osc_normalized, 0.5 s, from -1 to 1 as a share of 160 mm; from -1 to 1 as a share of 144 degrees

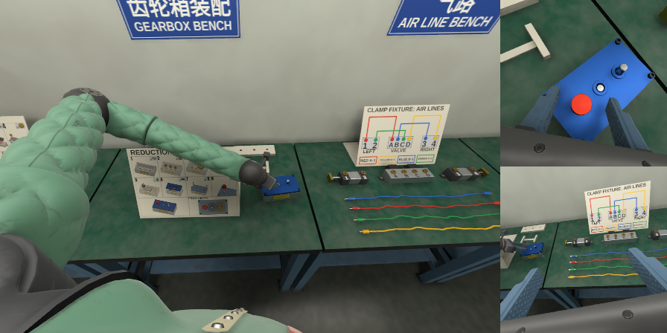R 421 -583 1372, 77 40 -50, 46 -89 1, 110. L 682 87 910, 55 -27 -79, -45 -89 -1, 60. Base. Head 16 47. Camera 136 19 1592, 65 19 -73, 28 -96 0

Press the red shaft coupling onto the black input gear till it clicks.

[0.000, 0.000, 0.000, 0.000, 0.000, 0.000, -1.00, -0.241, 0.039, 0.513, 0.000, 0.000, 0.000, -0.08, 0.000, 0.000, 0.000, 0.000, 0.000]
